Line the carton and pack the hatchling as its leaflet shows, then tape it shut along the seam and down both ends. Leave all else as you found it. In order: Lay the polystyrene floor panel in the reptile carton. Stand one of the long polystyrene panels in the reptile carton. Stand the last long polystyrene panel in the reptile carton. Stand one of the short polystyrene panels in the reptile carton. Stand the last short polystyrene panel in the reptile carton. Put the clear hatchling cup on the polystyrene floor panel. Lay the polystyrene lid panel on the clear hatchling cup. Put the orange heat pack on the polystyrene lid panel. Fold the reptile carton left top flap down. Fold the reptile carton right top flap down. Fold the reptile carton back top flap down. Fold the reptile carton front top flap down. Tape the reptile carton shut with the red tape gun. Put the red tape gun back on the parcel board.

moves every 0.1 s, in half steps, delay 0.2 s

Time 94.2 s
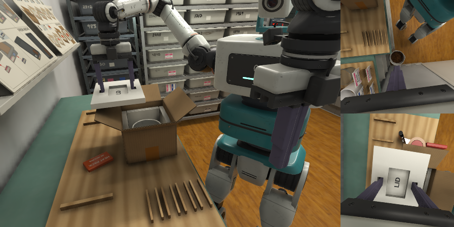C526 R451564421499600501597500524095e488488486 L544560320500600500596500529000e619491310

R529504457e481504483
R510502484
hold
hold
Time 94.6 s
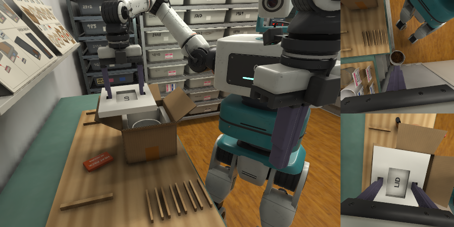C526 R458565411500600501597500525095e484487481 L544560320500600500596500529000e619491310

hold
R523508512498500495500
R550516526494500487500
R562522534493500485500
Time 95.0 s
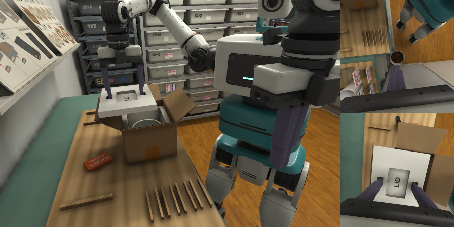C526 R460565412502600499597499524095e485488483 L544561320500600500596500529000e619491310

R560530533494498485500
R542540521498498489500
R518544508
R503542503
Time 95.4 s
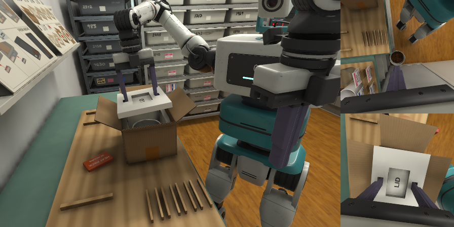C526 R472572419511599494596491525095e487496494 L544560320500600500596500529000e619491310

R499534502
R492522504
R490516505501500504500
R492518504503500510500e504486493
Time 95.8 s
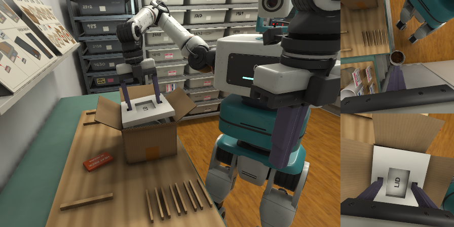C526 R472579419512599495596490525095e485498494 L544560320500600500596500529000e619491310

R499524502506500515500
R501528498506500515500
R501528498506500513500
R500520500
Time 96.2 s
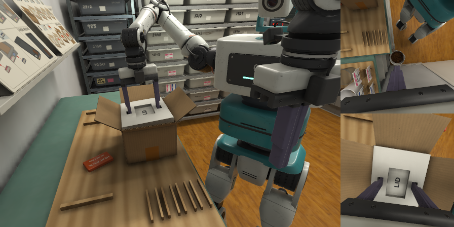C526 R472584420503600499597497525095e485495491 L544560320500600500596500529000e619491310

R502514501
R501510498
R500510500500500500510
R500506500
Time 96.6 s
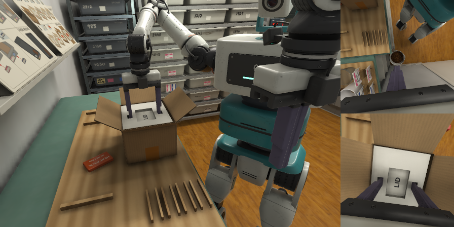C526 R472588420500600500597500525095e484494489 L544560320500600500596500529000e619491310

hold
hold
hold
hold
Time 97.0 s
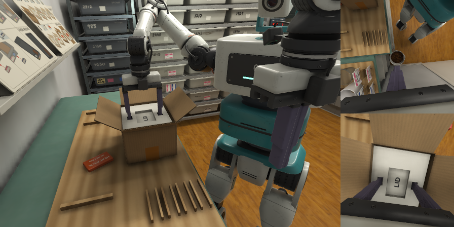C526 R472589420500600500597500525105e483494489 L544560320500600500596500529000e619491310

R500476500
R500448500500500500473
R500424500
R495414496500496500500
R477420488500484500500e507488492
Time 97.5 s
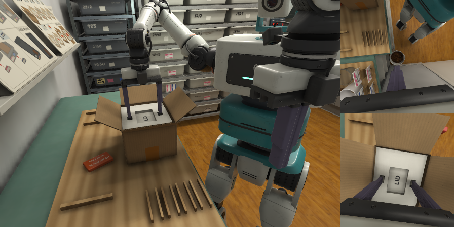C526 R472579420500600500597500525105e487493491 L544560320500600500596500529000e619491310

R457432479502472501500
R446448473503466499500
R445460470503464499500
R442470472502464501500
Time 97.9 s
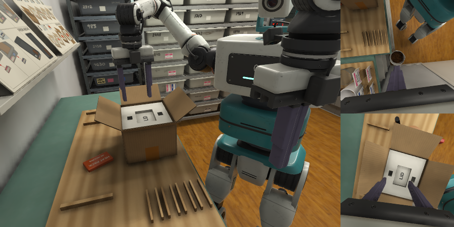C526 R464563415500600500591500542078e485491487 L544560320500600500596500529000e619491310

R444476472500464500500
R446484473500464500500
R446492473502464501500
R446496473502464501500
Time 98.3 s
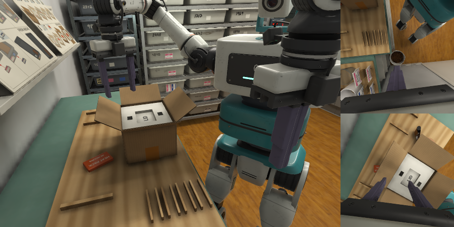C526 R452558409500600501576499565078e479491479 L544560320500600500596500529000e619491310

R448500474500464500500
R450504474500464500500
R452510473502464501500
R454514474503464499500
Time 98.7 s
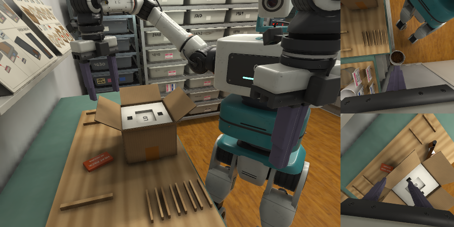C526 R440558404500600503555498583078e473492469 L544560320500600500596500529000e619491310

R456518474501464498500
R459522477500464500500
R463526479500464500500
R467532478501464498500
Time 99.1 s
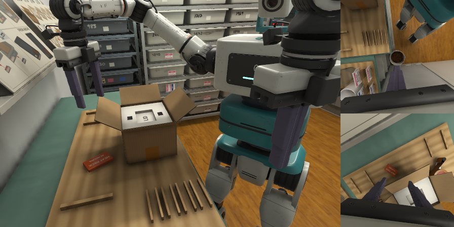C526 R430562398501600504530496595078e468494460 L544560320500600500596500529000e619491310

R471538479501464498500
R475542481501464498500
R481546483501464498500
R486550485501464498500
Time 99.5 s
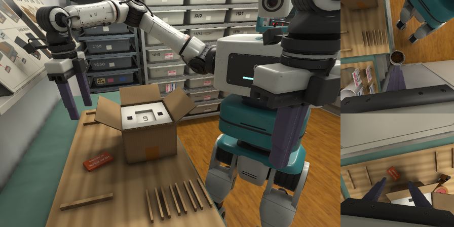C526 R424570394502600506502494600078e464498453 L544560320500600500596500529000e619491310

R492556487499464497500
R498560487499466496500
R501562490499466496500
R503556491499470496500
